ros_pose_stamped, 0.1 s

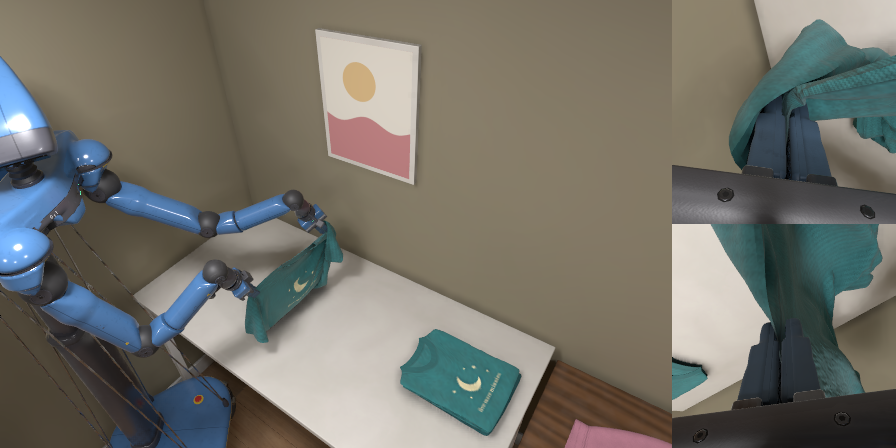R 532 23 1126, 32 38 -87, -49 85 20, 6. L 781 314 1124, 43 22 -88, -81 -35 -48, 7. Base. Camera 862 -1052 2286, -2 77 -64, 100 -4 -8
right_pose: {position: {x: 0.5315, y: 0.0227, z: 1.1262}, orientation: {x: -0.226, y: 0.939, z: 0.154, w: 0.207}}
right_gripper: {position: 0.0060}
left_pose: {position: {x: 0.7809, y: 0.3135, z: 1.1241}, orientation: {x: -0.811, y: 0.530, z: -0.124, w: 0.214}}
left_gripper: {position: 0.0067}
base: {forward: 0.0000, left: 0.0000, turn_left: 0.000}

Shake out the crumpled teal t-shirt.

right_pose: {position: {x: 0.5532, y: 0.0016, z: 1.0997}, orientation: {x: -0.216, y: 0.948, z: 0.140, w: 0.186}}
right_gripper: {position: 0.0000}
left_pose: {position: {x: 0.8025, y: 0.2955, z: 1.0999}, orientation: {x: -0.802, y: 0.546, z: -0.121, w: 0.212}}
left_gripper: {position: 0.0004}
base: {forward: -0.0001, left: -0.0001, turn_left: 0.000}
